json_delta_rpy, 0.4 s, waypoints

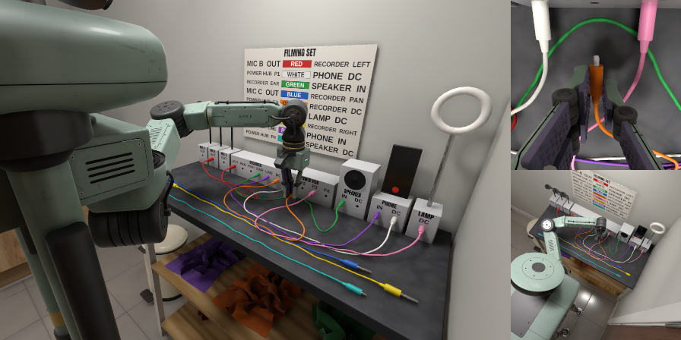R 677 -73 904, 10 0 -100, 1 -100 0, 11. Base. Camera 59 -414 1252, 73 58 -37, 63 -78 3

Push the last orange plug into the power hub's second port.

{"arm": {"position": {"x": 9.8, "y": 1.1, "z": -0.6}, "rotation": {"roll": 0.1, "pitch": 0.1, "yaw": 0.1}, "grip": 0.00}}
